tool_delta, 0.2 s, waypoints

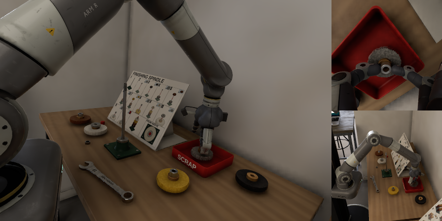R 179 330 671, 1 100 7, 10 -7 99, 20, tips 0 -24 159, 30 124 158, 0 19 161, -30 121 160. Camera 374, 3 28 96, 99 -11 0

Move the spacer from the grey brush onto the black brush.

R500500500500500500485t500501498i500495504m500496497r500498501
